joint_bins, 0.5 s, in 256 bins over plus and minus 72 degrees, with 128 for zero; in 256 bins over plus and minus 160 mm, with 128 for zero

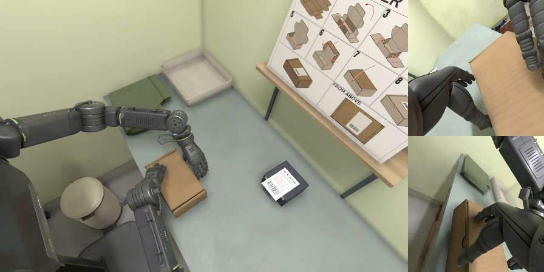R joints 38 28 -68 120 32 -66 15, 395 35 886, 11 1 -99, 48 88 6, 81, tips 12 -9 104, 17 80 106, 3 89 105, -11 90 102, -23 87 86. L joints 54 21 -64 70 89 -65 -54, 535 21 861, -7 -5 -100, -4 100 -4, 81, tips 14 7 103, 18 -89 104, 3 -90 105, -11 -90 102, -24 -88 86. Torso joints 761. Base. Camera 376 -316 1650, 30 46 -84, 82 -57 -2

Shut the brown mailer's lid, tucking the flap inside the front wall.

127 128 127 127 127 130 128 254 128 128 128 128 129 128 128 128 128 128 128 128 128 128 128 128 128 128 128 128 128 128 255 127 127 128 128 128 128 128 128 128 128 128 128 128 128 128 128 128 128 128
